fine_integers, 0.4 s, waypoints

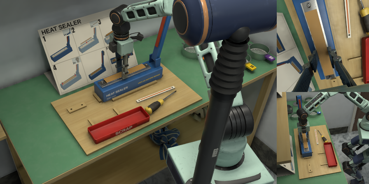R 589 175 858, 0 0 -100, -97 -26 0, 31. Camera -561 508 1806, 70 -25 -66, -32 -95 2
58909,17523,85843,24905,-19103,-14,3100

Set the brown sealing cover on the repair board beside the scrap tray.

58900,17518,86824,24902,-19102,-15,0
